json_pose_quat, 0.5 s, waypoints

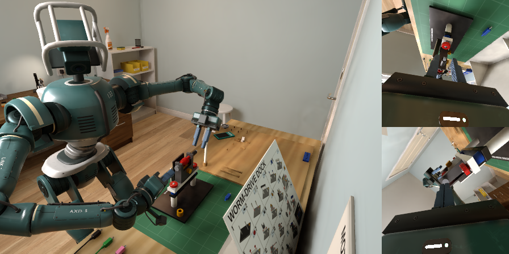R 475 -18 165, -3 100 0, -50 -2 -87, 0. L 470 183 185, 2 -58 -82, 100 3 1, 28. Base. Camera 859 -525 637, -47 77 -42, 85 53 3
{"right": {"position": [0.475, -0.018, 0.165], "rotation": [0.680, -0.686, 0.173, 0.191], "gripper": 0.000}, "left": {"position": [0.470, 0.183, 0.185], "rotation": [0.220, 0.665, 0.683, -0.208], "gripper": 0.028}, "base": [0.000, 0.000, 0.000]}

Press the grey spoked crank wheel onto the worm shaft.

{"right": {"gripper": 0.005}, "left": {"position": [0.456, 0.254, 0.168], "rotation": [0.149, 0.648, 0.729, -0.165], "gripper": 0.066}}
